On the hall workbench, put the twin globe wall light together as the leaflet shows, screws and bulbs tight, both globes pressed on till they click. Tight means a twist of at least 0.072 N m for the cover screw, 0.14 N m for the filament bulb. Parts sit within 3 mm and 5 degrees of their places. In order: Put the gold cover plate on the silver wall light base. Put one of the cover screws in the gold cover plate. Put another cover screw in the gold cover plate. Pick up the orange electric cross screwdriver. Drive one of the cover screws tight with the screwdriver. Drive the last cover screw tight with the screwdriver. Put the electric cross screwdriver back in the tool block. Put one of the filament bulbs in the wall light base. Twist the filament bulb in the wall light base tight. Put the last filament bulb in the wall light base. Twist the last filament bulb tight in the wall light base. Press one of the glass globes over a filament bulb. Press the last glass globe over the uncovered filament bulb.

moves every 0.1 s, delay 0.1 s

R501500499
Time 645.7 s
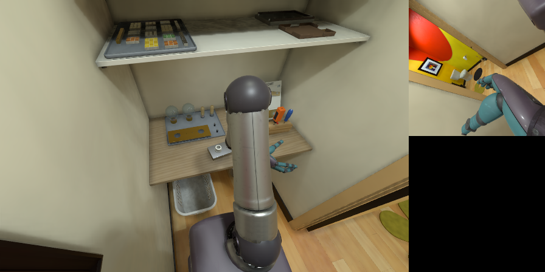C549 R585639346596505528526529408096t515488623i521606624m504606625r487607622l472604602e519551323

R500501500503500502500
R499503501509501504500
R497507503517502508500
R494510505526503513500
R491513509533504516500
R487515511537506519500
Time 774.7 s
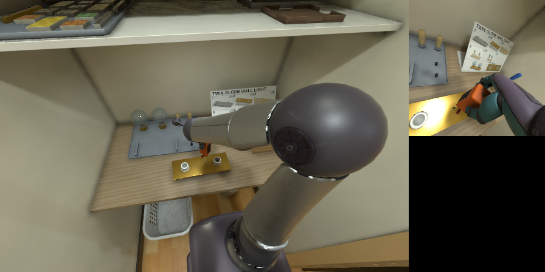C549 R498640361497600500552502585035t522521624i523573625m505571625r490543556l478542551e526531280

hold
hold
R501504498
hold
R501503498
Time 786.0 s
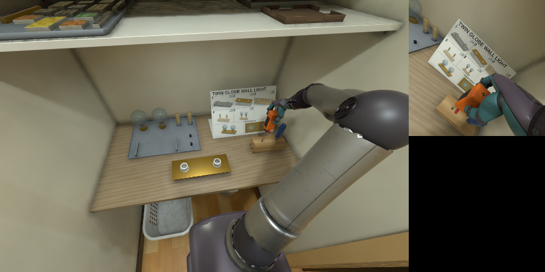C549 R582633395498600498470501595035t525521624i523573625m506570625r490543556l478542551e564544296

R499524498
R499525499
R499524498
R499523498
R500520498
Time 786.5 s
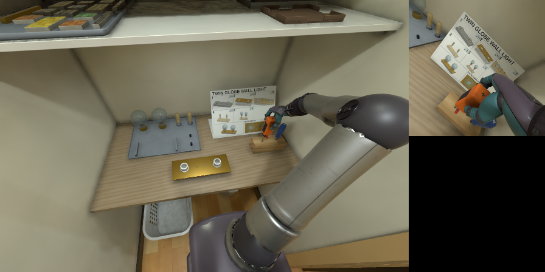C549 R582643395498600498468501595035t525521624i523573625m506570625r490543556l478542551e568548299

R500513499
R500507499
hold
hold
hold
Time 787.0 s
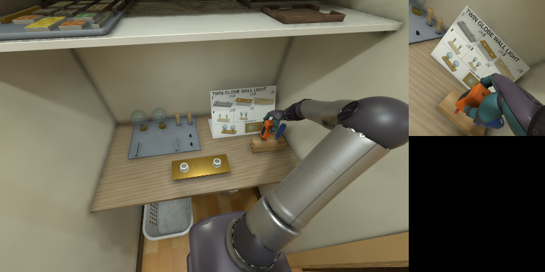C549 R583648395498600499468501595035t525521624i523573625m506570625r490543556l478542551e571550300

Rt500515497i500492498m499494498
Rt500499500i500499500m500499500
R499498498t500498500i500502500m500502500
R499496498t500496500i500504500m500504500
R499487498t497491500i500511500m500512500r500499502l500499501
R500474499t493491500i500510500r500496504l501498505
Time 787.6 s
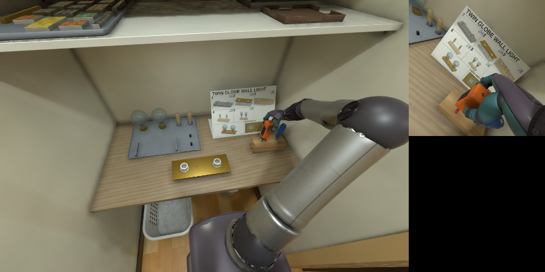C549 R582648395498600498468501595042t526517624i523576625m505573625r490543556l478542551e570549300

R500459499t492495500i500505500m501507500r500499505l500499503
R499449500t493499500r500499503l501498505
R496451499i500498500r500501504l501499504
R492459500501500500500t498501500
R481469503504500501500r500501503l500500502
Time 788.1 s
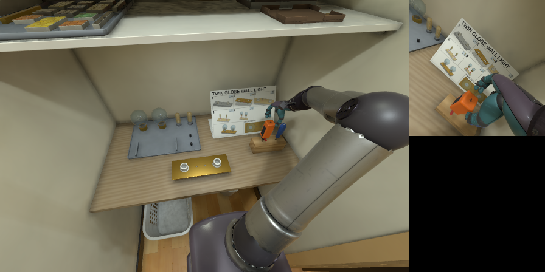C549 R582633395498600499468501595057t516511624i523583626m506582625r490541562l479539558e565545297

R467476506506500502500r500500502
R449482511510500503500t499500500l500500501
R434486515512500504500r500499501
R423492520513500504500r500499501
R419496523512500504500
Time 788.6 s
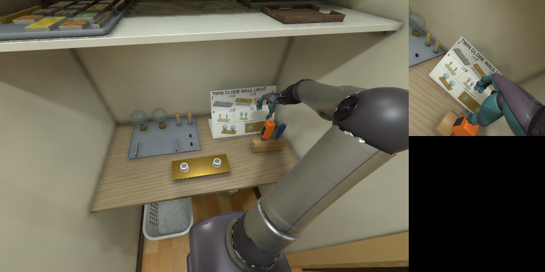C549 R566624400495599509468490594056t515511624i523582626m506582625r490541565l478539559e559541293

R417502526510500503500
R418506528509500503500r500500501
R418510531507500502500
R419514532
R420517534
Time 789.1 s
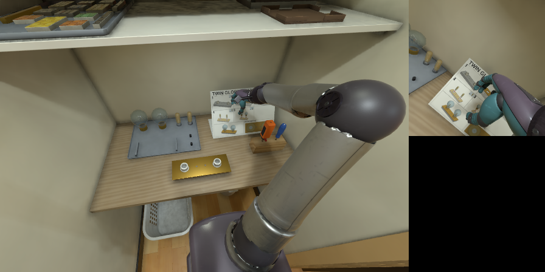C549 R534626412491597521469477592056t515511624i523582626m506582625r490540566l479539559e554540297

R421520536500500500500
R422523538498500499500
R424526539496500498500
R426529540494500497500
R428532541493500496500
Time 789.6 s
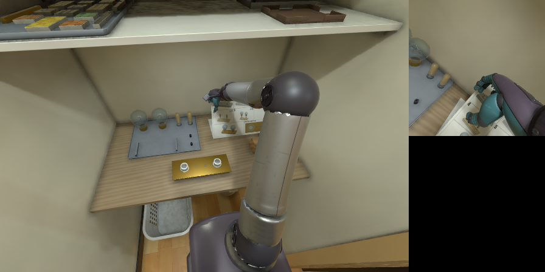C549 R505635426492598519469480593056t515511624i523582626m506582625r490541566l479539559e537545314

R430536542491499495500
R433539543490500495500
R440542541489500495500
R448543536490500496500
R462539527493500497500
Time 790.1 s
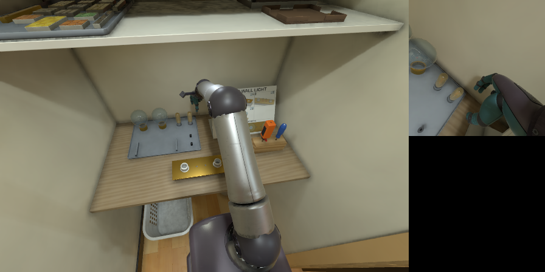C549 R479650443498600505468494595056t515511624i523582626m506582625r490541566l479539559e510564332

R476532517496500498500
R488520509498500499500
hold
hold
hold
